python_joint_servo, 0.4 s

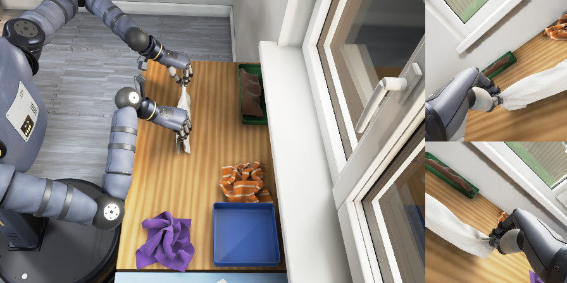R joints 57 3 -67 103 8 -101 70, 532 88 870, 23 4 -97, 97 1 23, 0, tips 14 37 125, 21 50 125, 4 49 126, -12 47 122, -27 49 109. L joints 63 76 -71 125 38 -56 64, 531 303 870, 24 -3 -97, -97 -1 -24, 0, tips 15 -37 125, 21 -50 126, 5 -47 125, -12 -47 122, -27 -49 110. Torso joints 591. Base. Camera 577 -668 1846, 4 59 -80, 100 0 5
right.servo_j([0.989, 0.044, -1.174, 1.793, 0.133, -1.755, 1.214])
right.gripper.move(0.000)
right.move_thumb(0.014, 0.037, 0.125)
right.move_index(0.021, 0.050, 0.125)
right.move_middle(0.004, 0.049, 0.126)
right.move_ring(-0.012, 0.047, 0.122)
right.move_little(-0.027, 0.049, 0.109)
left.servo_j([1.096, 1.324, -1.242, 2.177, 0.658, -0.976, 1.115])
left.gripper.move(0.000)
left.move_thumb(0.015, -0.037, 0.125)
left.move_index(0.021, -0.050, 0.126)
left.move_middle(0.005, -0.047, 0.125)
left.move_ring(-0.012, -0.047, 0.122)
left.move_little(-0.027, -0.049, 0.110)
torso.move(0.591)
base.move(0.000, 0.000, 0.000)

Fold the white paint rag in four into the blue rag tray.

right.servo_j([0.926, 0.071, -1.282, 1.887, -0.005, -1.770, 1.295])
right.move_thumb(0.020, 0.078, 0.102)
right.move_index(0.018, 0.026, 0.113)
right.move_middle(0.005, 0.038, 0.119)
right.move_little(-0.028, 0.049, 0.109)
left.servo_j([0.970, 1.405, -1.273, 2.282, 0.386, -0.903, 1.309])
left.move_thumb(0.020, -0.079, 0.102)
left.move_index(0.018, -0.026, 0.113)
left.move_middle(0.005, -0.036, 0.119)
left.move_little(-0.027, -0.050, 0.109)
